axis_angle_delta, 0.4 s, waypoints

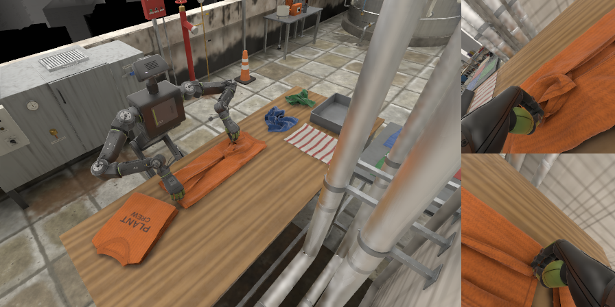R 513 -241 31, -1 -1 -100, 100 0 -1, 0, tips 18 50 121, 24 58 126, 4 54 124, -12 51 122, -27 53 109. L 402 259 48, 0 -1 -100, -100 0 0, 0, tips 15 -50 120, 20 -56 125, 4 -53 124, -13 -50 122, -28 -52 109. Base. Camera 1326 -603 1113, -54 49 -68, 70 71 -4

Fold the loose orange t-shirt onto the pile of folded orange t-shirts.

right position: 0.0 0.0 -0.2; thumb: 0.1 1.8 -0.9; index: -0.4 -1.8 -0.8; middle: 0.1 -0.5 -0.3; ring: 0.0 0.0 0.0; little: 0.0 0.0 0.0
left position: -0.1 0.0 -0.3; rotation: -0.15 -0.79 0.59 0.1; thumb: 0.4 -1.7 -0.9; index: 0.0 1.6 -0.6; middle: 0.1 0.6 -0.3; ring: 0.0 -0.1 0.0; little: 0.0 0.0 0.0
base: 0.0 0.0 0.0
